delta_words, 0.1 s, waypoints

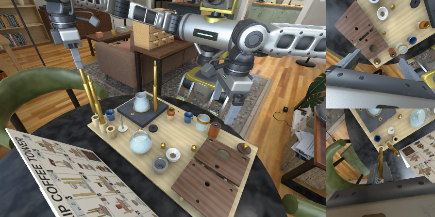R -290 230 510, 0 100 0, 53 1 -85, 13. L 196 291 365, 0 100 0, -2 0 100, 110. Base. Camera 1296, 2 64 77, 100 -4 0

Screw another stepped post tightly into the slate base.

R right 55 up 33 away 62 ccw 17 close 13 L right 0 tipaway 0 B500500500
